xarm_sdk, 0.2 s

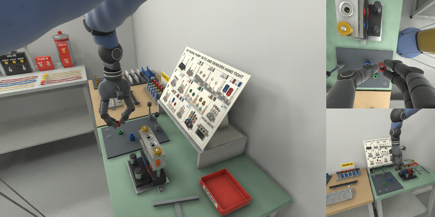R 562 -131 1012, -5 1 -100, -94 34 5, 9, tips 0 -16 176, 15 16 178, -15 17 178. Camera 285 -696 1435, 57 63 -53, 73 -68 -2
arm.set_servo_cartesian([562.4, -131.3, 1011.7, 177.0, -0.2, -110.1])
arm.set_gripper_position(53)
arm.move_thumb(0.0, -15.5, 176.4)
arm.move_index(15.2, 16.1, 178.0)
arm.move_middle(-15.2, 16.8, 177.6)

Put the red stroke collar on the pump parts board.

arm.set_servo_cartesian([559.2, -96.6, 976.5, 176.9, 0.4, -110.1])
arm.set_gripper_position(0)
arm.move_thumb(0.0, -7.0, 173.3)
arm.move_index(15.2, 9.0, 175.7)
arm.move_middle(-15.2, 10.8, 175.7)
